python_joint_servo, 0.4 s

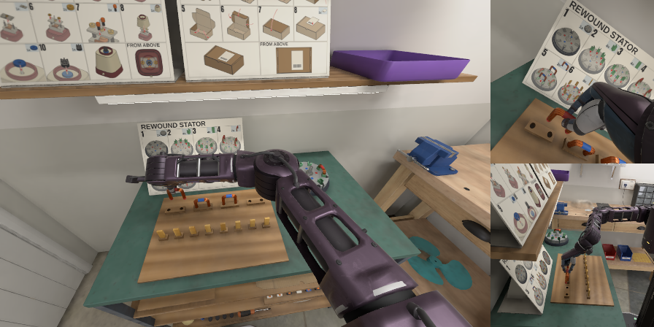R joints 88 -5 -94 76 51 -75 95, 545 184 988, 2 18 -98, 100 -7 1, 2, tips 13 28 105, 13 48 105, 6 37 56, -8 34 51, -18 33 45. Torso joints 683. Base. Head -7 39. Camera 136 -10 1414, 77 -10 -63, -13 -99 0
arm.servo_j([1.540, -0.091, -1.649, 1.324, 0.897, -1.317, 1.665])
arm.gripper.move(0.002)
arm.move_thumb(0.013, 0.028, 0.105)
arm.move_index(0.013, 0.048, 0.105)
arm.move_middle(0.006, 0.037, 0.056)
arm.move_ring(-0.008, 0.034, 0.051)
arm.move_little(-0.018, 0.033, 0.045)
torso.move(0.683)
base.move(0.000, 0.000, 0.000)
head.move(-0.127, 0.687)

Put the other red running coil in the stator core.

arm.servo_j([1.651, 0.097, -1.767, 1.495, 0.982, -1.409, 1.936])
arm.gripper.move(0.000)
arm.move_thumb(0.014, 0.037, 0.102)
arm.move_index(0.015, 0.040, 0.102)
arm.move_middle(0.006, 0.037, 0.053)
arm.move_ring(-0.008, 0.034, 0.048)
arm.move_little(-0.018, 0.033, 0.044)
torso.move(0.685)
head.move(-0.125, 0.689)
